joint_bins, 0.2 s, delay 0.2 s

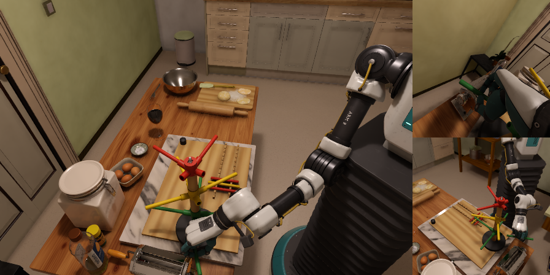R joints 28 -7 68 -26 -46 35, 654 -202 916, 31 4 -95, 88 -39 27, 1, tips 18 35 106, 19 56 108, 7 45 63, -10 43 56, -22 42 51. Torso joints 432. Base. Camera 802 108 1712, -40 -61 -69, -82 58 -3

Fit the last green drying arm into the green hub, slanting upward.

131 128 110 93 124 179 0 128 128 128 128 128 128 128 128 128 128 128 128 128 128 128 128 128 128 128
